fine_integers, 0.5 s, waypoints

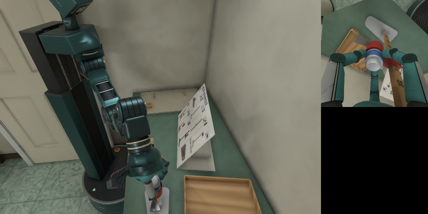R 512 -432 1022, 12 8 -99, -39 92 3, 40, tips 0 -29 152, 24 14 152, -24 14 152. Base. Camera 624 -687 1517, -23 76 -61, 96 26 -4
51176,-43166,102187,-6019,29501,789,3957,0,-2860,15226,2394,1382,15196,-2426,1400,15181,0,0,0

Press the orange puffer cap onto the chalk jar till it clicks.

51201,-43190,102191,-6018,29498,781,5303,0,-3386,15222,2956,1660,15193,-3053,1747,15185,-44,0,-9
